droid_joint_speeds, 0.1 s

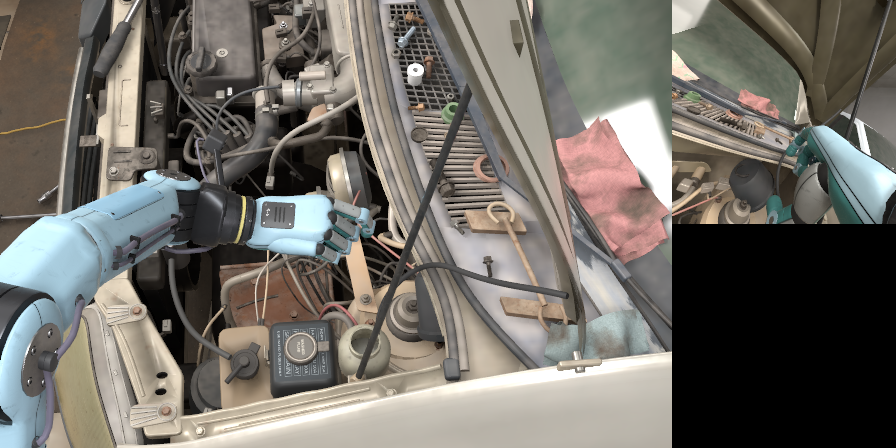R joints -75 33 -3 104 95 -67 -40, 619 466 992, 57 1 -82, 81 -15 57, 38, tips 15 11 114, 15 83 115, 6 44 74, -10 40 66, -21 39 60. Torso joints 549. Camera 578 -93 2007, 3 50 -87, 100 -7 -1

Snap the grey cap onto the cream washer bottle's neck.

[0.06, -0.02, 0.06, 0.21, -0.20, 0.28, -0.41, 0.61, 0.000, 0.000, 0.000, 0.000, 0.000, 0.000, 0.000, 0.000, 0.000, 0.000, 0.000, 0.000, 0.000, 0.000, 0.000, 0.000]
